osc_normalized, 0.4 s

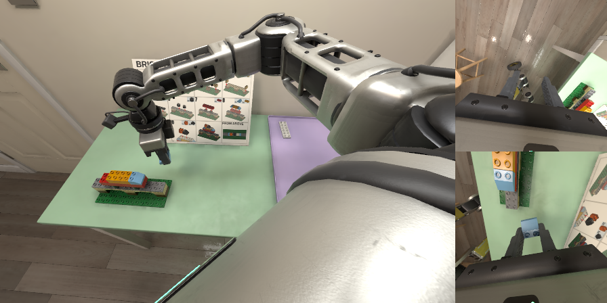R 435 -76 142, 0 0 -100, 93 -37 0, 30. L 279 400 246, 0 0 -100, 88 -48 0, 46. Base. Head -37 53. Camera 99 -45 535, 48 -37 -80, -60 -80 0

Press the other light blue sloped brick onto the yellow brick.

[0.241, 0.540, 0.062, -0.007, 0.000, -0.284, 1.00, 0.000, 0.000, 0.000, 0.000, 0.000, 0.000, 0.16, 0.000, 0.000, 0.000, 0.000, 0.000]
